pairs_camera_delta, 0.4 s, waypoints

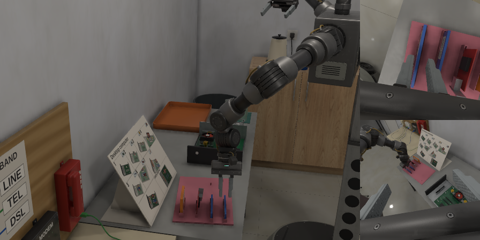R 424 -476 1912, -59 69 -42, -73 -24 64, 110. L 168 273 1581, -4 100 1, -100 -4 7, 23. Base. Camera 893, 1 -94 -35

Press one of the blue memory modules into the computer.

R: position x=+0 y=+0 z=+0 | L: position x=+0 y=+45 z=+0 rotation rx=+0.1 ry=+0.2 rz=-0.5 | base forward=+0 left=+0 turn_left=+0.0
